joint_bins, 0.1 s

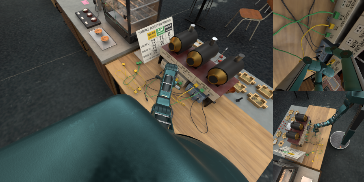R joints -43 34 68 0 -102 53, 523 312 141, 63 -12 -77, 75 -14 64, 42, tips 0 29 106, 26 15 152, -26 15 152. Torso joints 835. Base. Head 61 60. Camera 62 59 852, 24 43 -87, 87 -49 0

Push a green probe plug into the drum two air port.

122 126 125 127 134 139 72 128 128 128 128 128 128 128 128 128 128 128 128 128 128 128
